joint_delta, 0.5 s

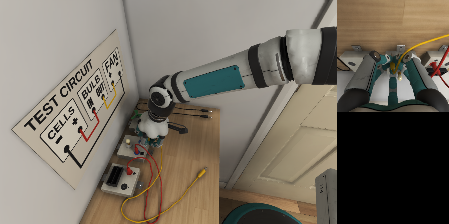R joints -1 33 91 7 41 -56, 709 28 909, 26 8 -96, 58 78 22, 8, tips 0 -13 144, 10 -3 143, 6 9 143, -6 10 143, -12 -5 143. Torso joints 602. Camera 464 326 1452, 33 -61 -72, -88 -47 -1

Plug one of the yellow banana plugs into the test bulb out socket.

R502491506511490490492t500509495i487504492m492490492r507490494l513505492
